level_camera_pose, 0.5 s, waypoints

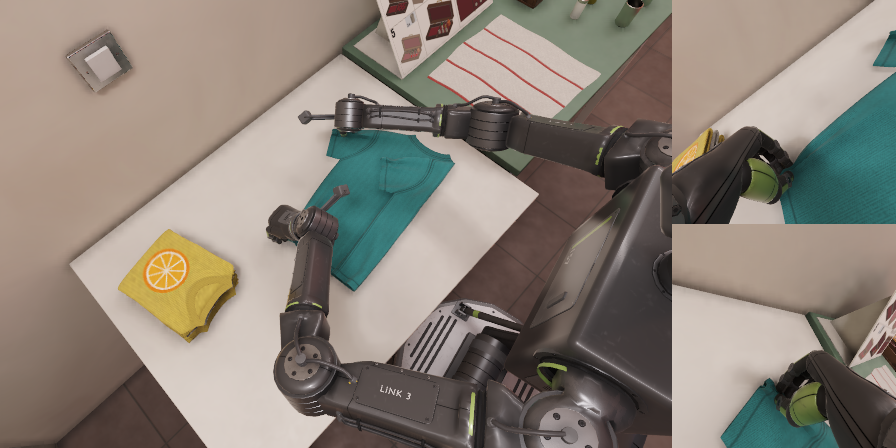R -17 928 698, -1 100 0, 0 0 100, 0, tips 16 43 122, 21 58 124, 4 57 124, -13 54 122, -28 56 109. L -140 928 406, 0 100 0, 80 0 -61, 1, tips 15 -42 122, 21 -58 125, 4 -58 125, -12 -54 122, -28 -56 109. Base. Camera 942, -4 91 42, 100 4 0
R496732425499600500500500600000t500500500i500500500m500500500r500500500l500500500 L465732352500600500580500439001t500500500i500500500m500500500r500500500l500500500 B500500500

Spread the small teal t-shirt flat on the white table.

R496731424499600499500501600000t501510496i499492498m501496499 L465732351501600500580499440000t501489496i499509497m500504499r500502500 B501500500
